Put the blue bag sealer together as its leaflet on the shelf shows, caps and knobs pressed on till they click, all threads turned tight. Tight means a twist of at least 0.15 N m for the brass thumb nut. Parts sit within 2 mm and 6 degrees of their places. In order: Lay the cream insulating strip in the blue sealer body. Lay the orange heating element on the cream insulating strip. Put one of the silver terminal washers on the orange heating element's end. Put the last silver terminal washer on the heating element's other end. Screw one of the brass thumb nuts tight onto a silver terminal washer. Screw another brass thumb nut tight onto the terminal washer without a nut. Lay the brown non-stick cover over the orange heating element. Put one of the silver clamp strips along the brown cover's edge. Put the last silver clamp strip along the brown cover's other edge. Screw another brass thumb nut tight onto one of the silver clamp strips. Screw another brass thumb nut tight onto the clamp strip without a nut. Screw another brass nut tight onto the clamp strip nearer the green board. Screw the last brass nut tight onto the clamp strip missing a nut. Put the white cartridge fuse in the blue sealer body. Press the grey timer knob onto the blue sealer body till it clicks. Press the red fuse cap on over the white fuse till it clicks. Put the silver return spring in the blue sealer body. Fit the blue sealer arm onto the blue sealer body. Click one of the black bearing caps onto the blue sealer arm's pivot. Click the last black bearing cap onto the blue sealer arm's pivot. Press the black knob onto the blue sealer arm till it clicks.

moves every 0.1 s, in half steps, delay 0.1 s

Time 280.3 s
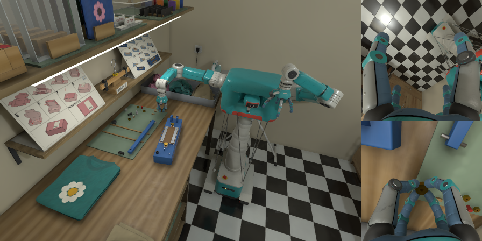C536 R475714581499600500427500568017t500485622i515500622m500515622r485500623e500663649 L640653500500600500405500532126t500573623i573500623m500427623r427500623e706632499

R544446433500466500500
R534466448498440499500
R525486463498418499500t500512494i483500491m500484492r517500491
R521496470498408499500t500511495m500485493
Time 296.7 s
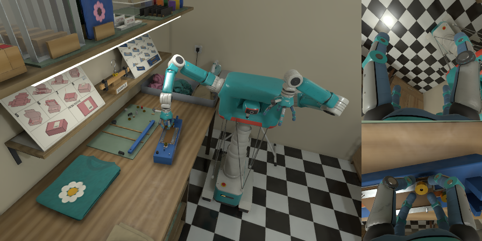C536 R486716533501600501585498553033t500477623i523500623m500523623r476500623e498631597 L635653480500600500405500530126t500573623i573500623m500427623r427500623e701632480

R499498502499392502500
R501498503500392500500
R501498503500390500500e493514508
R502498501500390500500
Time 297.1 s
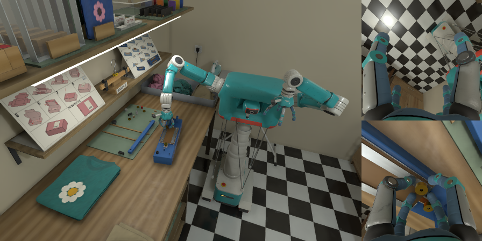C536 R485716533500600502519499598033t500477623i523500623m500523623r476500623e497632598 L635653480500600500405500530126t500573623i573500623m500427623r427500623e701632480

R501498503500390500500
R502496501500390500500
R499496502500392500500
R499498502500392500500
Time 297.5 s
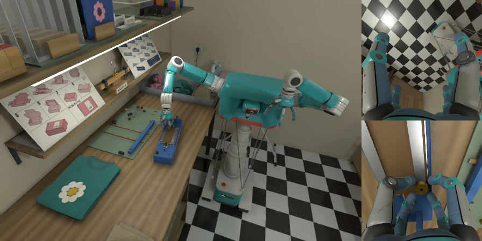C536 R486716533500600501440499580033t500476623i523500623m500523623r476500623e496634599 L635653480500600500405500530126t500573623i573500623m500427623r427500623e701632480

R501498503500390500500
R502498501500390500500
R502496501500390500500
R500496500500390500500
